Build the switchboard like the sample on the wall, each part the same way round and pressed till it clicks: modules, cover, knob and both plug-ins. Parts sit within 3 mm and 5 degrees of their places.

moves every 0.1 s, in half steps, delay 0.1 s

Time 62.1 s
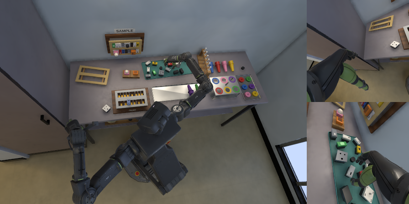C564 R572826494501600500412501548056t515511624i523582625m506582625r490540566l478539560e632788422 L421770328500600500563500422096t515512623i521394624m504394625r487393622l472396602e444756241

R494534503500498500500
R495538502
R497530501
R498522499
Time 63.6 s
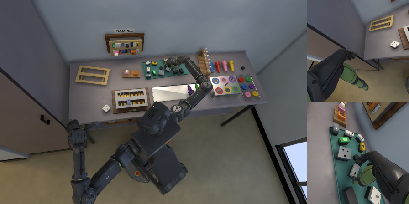C564 R571835495501600500412500547042t515516625i524573626m507574626r490540566l478539560e632788422 L421770328500600500563500422096t515512623i521394624m504394625r487393622l472396602e444756241

Rt505543484i498481494m499482492
Rt505546481i497477493m499479491r500500497l501500497
R497494501t505546481i497474492m499476491r500500497
R498468499r500500497l500500498
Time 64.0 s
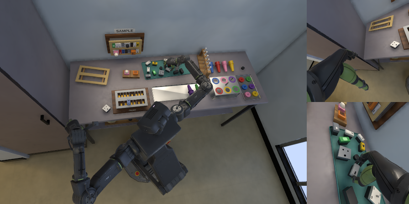C564 R572835495501600500412501547040t515519624i524574625m506574625r490540563l479539557e632788422 L421770328500600500563500422096t515512623i521394624m504394625r487393622l472396602e444756241

R495438497r500500497l500500498
R484410487499504502500r500500497l500500498
R467400476499508502500
R439426453500518500500r500501497l500501498
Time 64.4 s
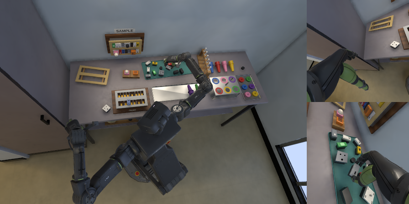C564 R570824494500600500412500548039t515519624i523574625m506573625r490540560l479539554e631788422 L421770328500600500563500422096t515512623i521394624m504394625r487393622l472396602e444756241

R412464432500524500500
R398488422500528500500
R395494421500530500500t504546480r499501499l500501498
R395496421499528502500e464504535
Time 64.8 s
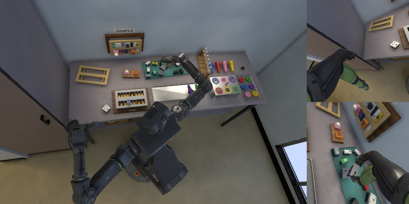C564 R554814481501600501421500561039t515519624i523574625m506573625r490541557l479540552e630787424 L421770328500600500563500422096t515512623i521394624m504394625r487393622l472396602e444756241

R395498421498528504500e447502547 Le500498500
R395498421496530503500r500501499l500501500e428506557
R397498422497530501500e403504565
R397498422497528501500
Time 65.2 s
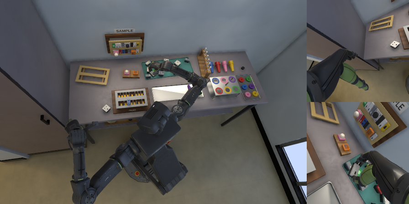C564 R531814463500600500436500577039t515519624i523574625m506574625r490542556l478541551e619789433 L421770328500600500563500422096t515512623i521394624m504394625r487393622l472396602e444755241

R397498420499528502500
R396498419500530500500
R396496419498530499500e342462531
R395498416497528501500e350428510
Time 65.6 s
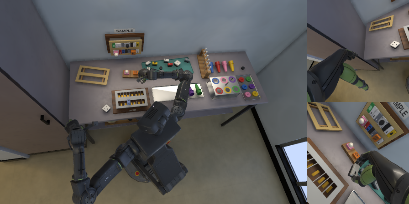C564 R512813448500600500451500587039t515519624i523574625m506574625r490543556l478542551e591789445 L421770328500600500563500422096t515512623i521394624m504394625r487393622l472396602e444755241

R397496417499528502500e356412491
R402502420500528500500e358406469
R408510425500526500500e371410453
R436528449499520502500e411438458
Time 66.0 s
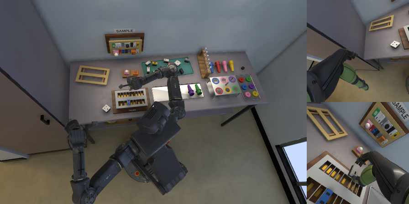C564 R487813429501600500473500596039t515519624i523574625m506574625r490543556l478542551e559771444 L421770328500600500563499422096t515512623i521394624m504394625r487393622l472396602e444755241

R468540474499510502500e453478478
R493530492e483500493
R501512498499500502500
hold
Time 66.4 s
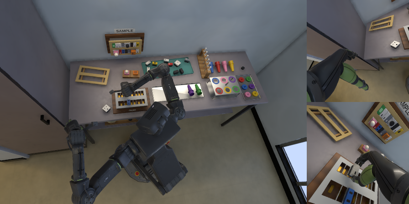C564 R478820421501600500483500599039t515519624i523574625m506574625r490543556l478542551e546764438 L421770327501600500563500422096t515512623i521394624m504394625r487393622l472396602e445755241

hold
hold
hold
hold
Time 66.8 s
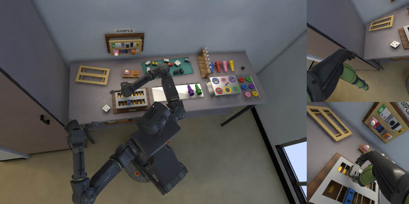C564 R478820421500600500483500598039t515519624i523574625m506574625r490543556l478542551e546764438 L421770327501600500563500422096t515512623i521394624m504394625r487393622l472396602e444755241

hold
hold
R504498502
R506498501
R506498501
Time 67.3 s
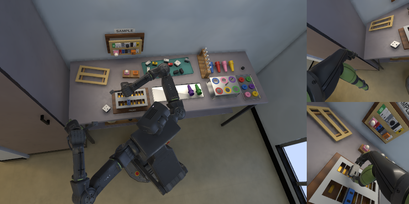C564 R478820421500600500483500598039t515519624i523574625m506574625r490543556l478542551e546764438 L421770328501600500563500422096t515512623i521394624m504394625r487393622l472396602e444755241

hold
hold
R507504504498502499500
R511508506
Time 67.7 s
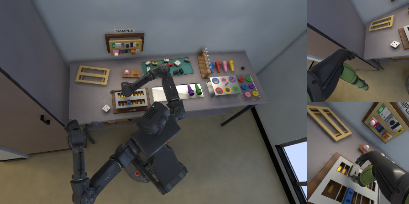C564 R478820422500600500483500598039t515519624i523574625m506574625r490543556l478542551e546764438 L421770328501600500563500422096t515512623i521394624m504394625r487393622l472396602e444755241

R510506503
hold
hold
R502498501
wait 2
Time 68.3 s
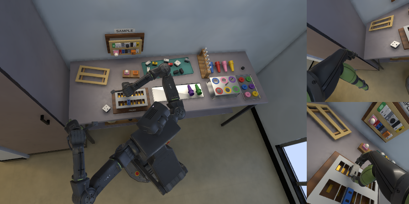C564 R480822422500600499483501599039t515519624i523574625m506574625r490543556l478542551e547765439 L421770328501600500563500422096t515512623i521394624m504394625r487393622l472396602e444755241

R502500501499502497500
hold
R502508501
R502514501
R502518501
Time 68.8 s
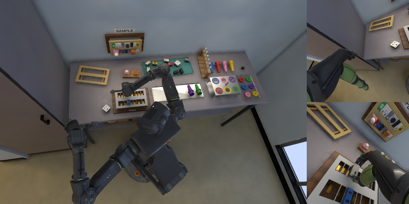C564 R479822422502600499484502599039t515519624i523574625m506574625r490543556l478542551e547765439 L421770328501600500563500422096t515512623i521394624m504394625r487393622l472396602e444755241

R502518501
R502516501
R502516501
R503518499
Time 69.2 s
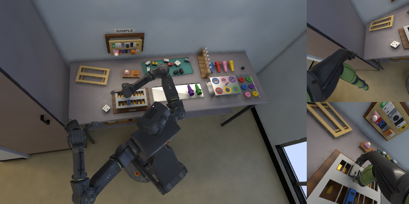C564 R479826422502600499484502599039t514519624i523574625m506574625r490543556l478542551e546767439 L421770328501600500563500422096t515512623i521394624m504394625r487393622l472396602e444755241

R503522499
R502522501
R504526502
R504532502
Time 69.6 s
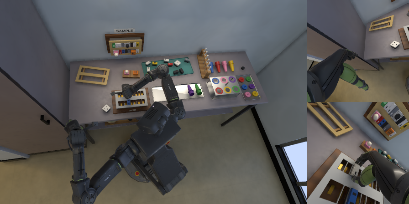C564 R479829422501600499484501599039t513519624i523573625m506574625r490543556l478542551e546769440 L421770327500600500563500422096t515512623i521394624m504394625r487393622l472396602e444755241

R504536502
hold
R504524502
hold
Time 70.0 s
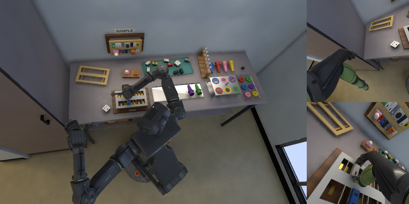C564 R479831422501600500484501599039t513519624i523573625m506573625r490543556l478542551e545770440 L421770327500600500563500422096t515512623i521394624m504394625r487393622l472396602e444755241

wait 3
R504512502t505538487i498480494m500481493e498496499
R504500502t502516497i499492499m500492498
R501500503t500499500i500501500m500501500
R502496501t500497500i500503500m499503500
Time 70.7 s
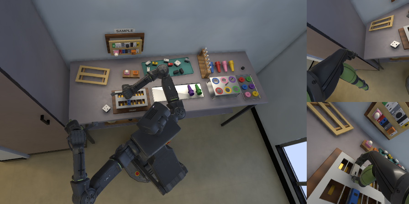C564 R479830422501600499484501599040t514518624i523573625m506573625r490543556l478542551e546769440 L421770327500600500563500422096t515512623i521394624m504394625r487393622l472396602e444755241

R504472502t500496500i500505500m500505500
R507446508t501492500i500510500m500510500r500498503l500500502
R527444539502502501500t501494500i500507500m500506500r500498506l501498505
R553458572500504500500t501498500i500503500m500502500r500498506l501497504
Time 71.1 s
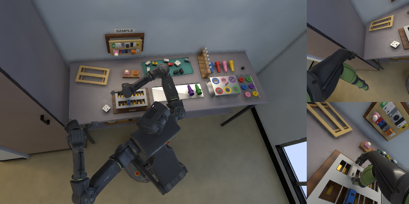C564 R480825423502600499484502599052t514512624i523579625m506580625r490542557l478542551e547766439 L421770328501600500563499422096t515512623i521394624m504394625r487393622l472396602e444755241

R567476596500506500500t501502500r500500502l501498504e599498522
R574492606500506500500r500500502l500500503e603506518
R575498607502506501500r500500502e602514512
R574498604502508501500r500499503l500500502e596518507
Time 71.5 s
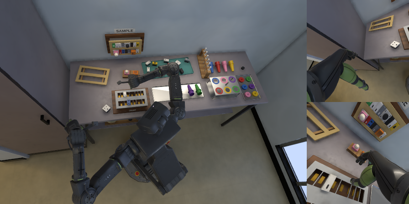C564 R492819442502600499488502599056t515511624i523582625m506582625r490540562l479539557e567766444 L421770328500600500563500422096t515512623i521394624m504394625r487393622l472396602e445755241

R574498604500508500500r500500502e588520500
R574500604500508500500r500500502e583520496
R574500604502506501500l501500501e572520492
R574500606503506499500e561518491
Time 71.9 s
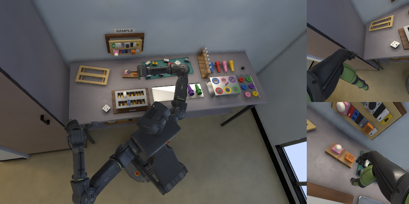C564 R508819464501600498493502600056t515512624i523582625m506582625r490540565l478539559e586770444 L421770328501600500563500422096t515512623i521394624m504394625r487393622l472396602e444756241

R573504603501508498500e552520491
R567512593502508501500e540518492
R546530564
R524542533
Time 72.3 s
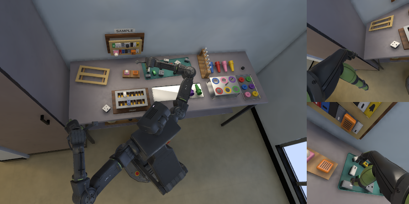C564 R523821486501600499499501600056t515512624i523582625m506582625r490540566l479539560e598774442 L421770328500600500563500422096t515512623i521394624m504394625r487393622l472396602e444756241

R508530511
R502510501
hold
hold
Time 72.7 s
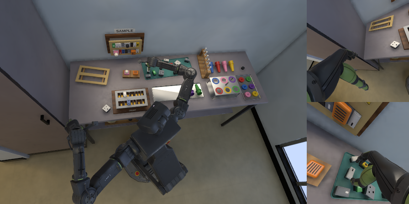C564 R526827491501600499499501600056t515512624i523582625m506582625r490540566l479539560e600777442 L421770328500600500563500422096t515512623i521394624m504394625r487393622l472396602e444756241

hold
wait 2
R498498499
hold
R498498499
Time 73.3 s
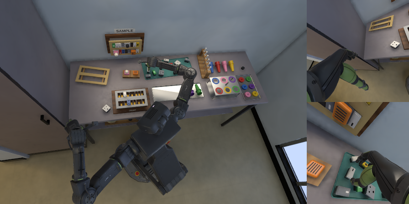C564 R526827490501600500499500600056t515512624i523582625m506582625r490540566l479539560e600777442 L421770328500600500563500422096t515512623i521394624m504394625r487393622l472396602e444756241

hold
hold
hold
R504516497498502499500
R506534497
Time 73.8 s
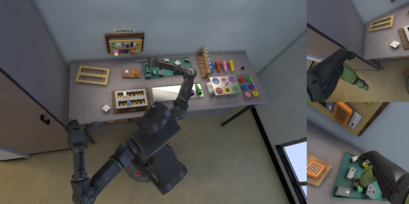C564 R526827490501600499499501600056t515512624i523582625m506582625r490540566l479539560e599777442 L421770328500600500563500422096t515512623i521394624m504394625r487393622l472396602e444756241

R505538498501502498500
R503530499
R499520497
R501514498
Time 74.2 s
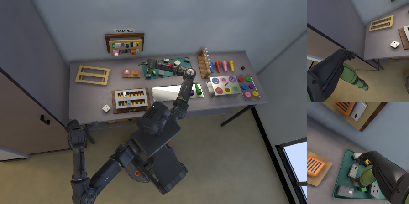C564 R527834490502600499501501600056t515512624i523582625m506582625r490540566l479539560e599779442 L421770328500600500563500422096t515512623i521394624m504394625r487393622l472396602e444756241

hold
hold
R500498500
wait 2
R501498498t500512500i500488500m500488500
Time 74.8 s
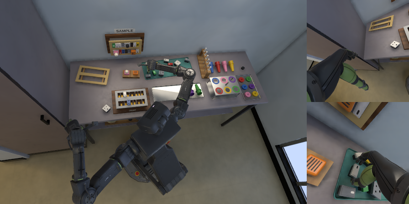C564 R527836490502600499501501600056t515512624i523582625m506582625r490540566l479539560e599780442 L421770328500600500563500422096t515512623i521394624m504394625r487393622l472396602e444756241

R502498496
Rt500511500i500488500m500488500
Rt501507499i500497499m500497499
Rt502527493i499490497m500490496r500501498l500500498
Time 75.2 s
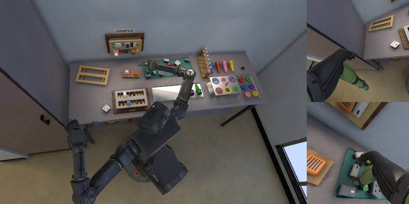C564 R527836489502600499501501600042t515516625i524573626m506573626r490540566l479539560e599780442 L421770328500600500563500422096t515512623i521394624m504394625r487393622l472396602e444756241

Rt504543484i498482494m500482492r500500497
Rt505546481i498478493m499478491r500500497l500500497
R500494500t505546481i497475493m499475490r500500497
R500470500r500500497l501500498
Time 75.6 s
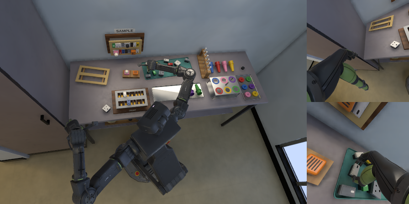C564 R527836490502600499501501600040t515520624i524574625m506574625r490540563l479540557e599780442 L421770328500600500563500422096t515512623i521394624m504394625r487393622l472396602e444756241

R498442499500498500500r500500497l501501498
R493414492500486500500r500500497l501501498e505470494
R486402479500472500500t505546480l500500498e509466491
R472424463500450500500r500501497l500500498e516482490
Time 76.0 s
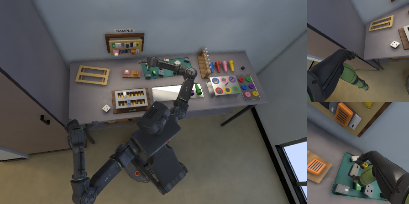C564 R526822489502600500493500600039t515520624i523574625m506574625r490540559l479540554e600776442 L421770328500600500563499422096t515512623i521394624m504394625r487393622l472396602e444755241

R462460451500434500500e521494490
R461484446500426500500l500501498
R461492446500424500500
R460496448500424500500r499501499
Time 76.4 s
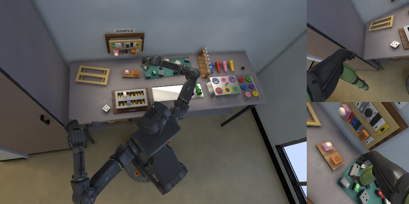C564 R519814479502600500453501588039t515520624i523574625m506574625r490541557l479541552e604774440 L421770328500600500563500422096t515512623i521394624m504394625r487393622l472396602e444756241

R458498447499424502500
R459498445499424502500
R457496444500424500500r500502499l500501499
R456498446500424500500e472496510
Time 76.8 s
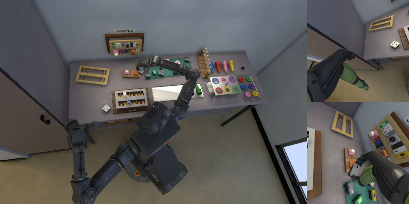C564 R509813466501600501410500543039t515520624i523574625m506574625r490542556l478541551e604776440 L421770328500600500563500422096t515512623i521394624m504394625r487393622l472396602e444756241

R458498447498424499500
R458496447500424500500
R459498445500424500500
R461498446500426500500
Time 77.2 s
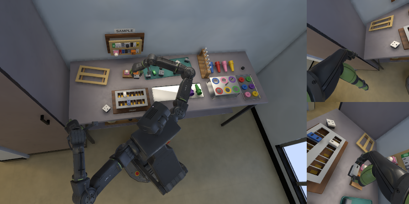C564 R499813454500600501401500488039t515520624i523574625m506574625r490543556l478542551e596776443 L421770328500600500563500422096t515512623i521394624m504394625r487393622l472396602e444756241

R459496445500424500500
R459496445500424500500e422502511
R459498445498424499500e413500507
R460498448498426499500e404502502
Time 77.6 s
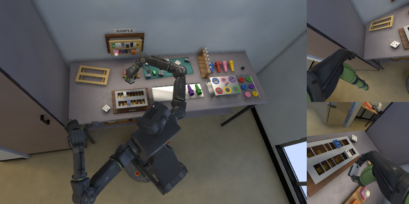C564 R490812443500600501423500436039t515520624i523574625m506574625r490543556l478542551e581777446 L421770328500600500563500422096t515512623i521394624m504394625r487393622l472396602e444755241

R459496445500424500500e399500495
R459496445502424501500
R461498446500424500500
R462502447500428500500
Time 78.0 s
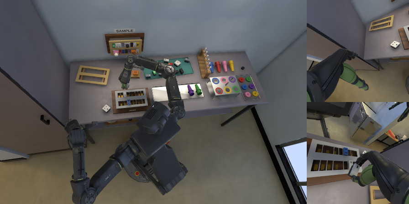C564 R481812431500600500470500405039t515520624i523574625m506574625r490543556l478542551e559777445 L421770328500600500563500422096t515512623i521394624m504394625r487393622l472396602e444756241

R464510448500432500500e402502467
R475528462500450500500e432508474
R486540479500470500500e461514484
R497530492500486500500
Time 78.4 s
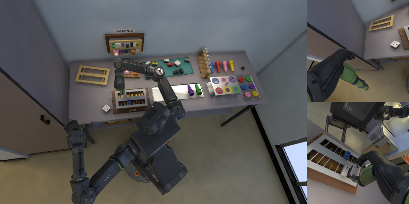C564 R474816421500600499513499401039t515520624i523574625m506574625r490543556l478542551e540779439 L420770327501600500563499422096t515512623i521394624m504394625r487393622l472396602e444755241

hold
R503498499502500501500
hold
hold
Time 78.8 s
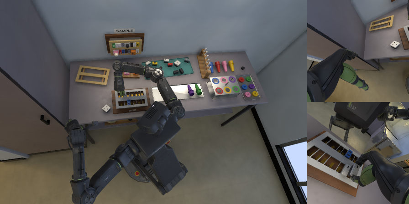C564 R474819421500600500517500401039t515520624i523574625m506574625r490543556l478542551e538780438 L421770328500600500563499422096t515512623i521394624m504394625r487393622l472396602e444755241

hold
hold
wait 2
R504498500
R506498501
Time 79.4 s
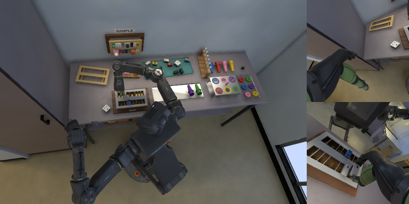C564 R473819421500600500517500401039t515520624i523574625m506574625r490543556l478542551e538780438 L421770328501600500563500422096t515512623i521394624m504394625r487393622l472396602e444755241

hold
Rt504546480i499475493
hold
hold
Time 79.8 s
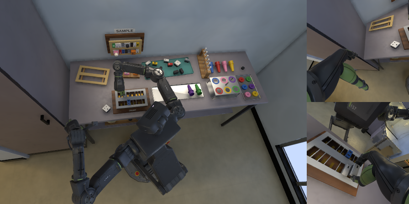C564 R474819421500600500517500401039t515520624i525574625m507574625r490543556l478542551e538780439 L421770328501600500563499422096t515512623i521394624m504394625r487393622l472396602e444755241

R496504498499498502500
R492508498498498504500
R496506500
hold
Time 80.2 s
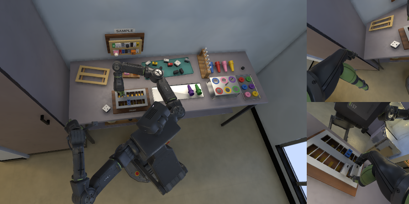C564 R472820421499600499517499402039t514520624i526573625m507574625r490543556l478542551e537781438 L421770328501600500563499422096t515512623i521394624m504394625r487393622l472396602e444755241

hold
R503498499
R503506499
R503514499t507546480i496477493
R502520501
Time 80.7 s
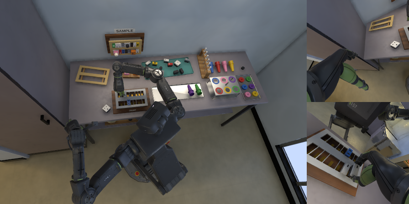C564 R472821421498600499517500402039t514520624i526573625m507574625r490543556l478542551e537782438 L421770328501600500563500422096t515512623i521394624m504394625r487393622l472396602e444755241

R502520501
R503520499
R504518500
R504518500
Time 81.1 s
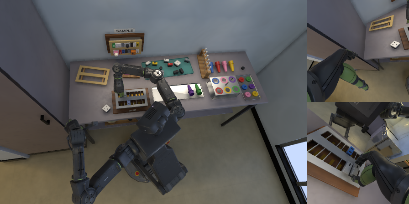C564 R472826421499600499517499402039t515520624i524574625m507574625r490543556l478542551e537784439 L421770328501600500563499422096t515512623i521394624m504394625r487393622l472396602e444755241

R503520499
R502524501
R502524501
R504530502
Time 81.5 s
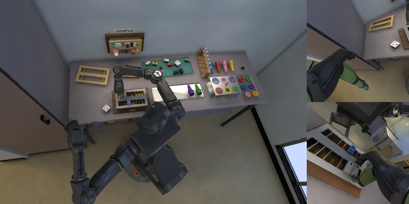C564 R472829421498600499517499402039t515520624i524574625m507574625r490543556l478542551e538786439 L421770327500600500563500422096t515512623i521394624m504394625r487393622l472396602e444755241

R504532502
R502524501t505546480i497475493m499476491
hold
hold
